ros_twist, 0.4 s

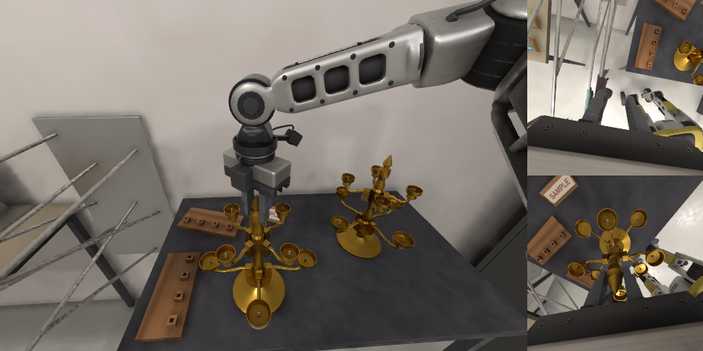R 402 -125 285, 0 0 -100, -87 -50 0, 27. L 335 297 370, 19 -7 -98, -34 -94 0, 38. Base. Head -21 33. Camera 123 -32 558, 78 -30 -54, -36 -93 0

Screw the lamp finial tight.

right_twist: {linear: {x: 0.000, y: 0.000, z: 0.000}, angular: {x: 0.00, y: 0.00, z: -0.71}}
right_gripper: {position: 0.021}
left_twist: {linear: {x: 0.000, y: 0.000, z: 0.000}, angular: {x: 0.00, y: 0.00, z: 0.00}}
left_gripper: {position: 0.038}
cmd_vel: {linear: {x: 0.000, y: 0.000}, angular: {z: 0.000}}
head: {pan: 0.00, tilt: 0.00}
